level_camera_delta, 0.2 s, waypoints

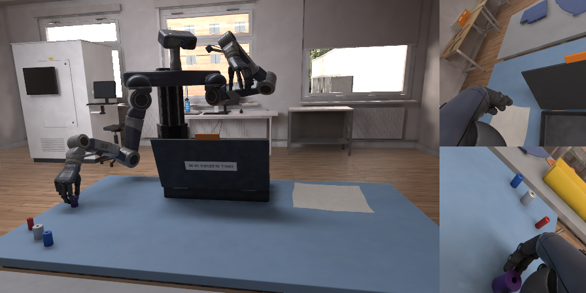R -597 437 1108, -1 100 0, -7 0 -100, 23, tips 15 26 124, 24 65 125, 7 64 125, -10 40 66, -21 39 59. L 72 26 1279, 0 100 0, -41 0 91, 96, tips 15 12 123, 21 -106 124, 4 -106 125, -13 -107 122, -28 -104 102. Base. Camera 470, -1 21 98, 100 3 0

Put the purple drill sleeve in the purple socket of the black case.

R500499500500500499483t502517496i499493498m499493497r500500497l500500497 L501500501500500500500 B500500500
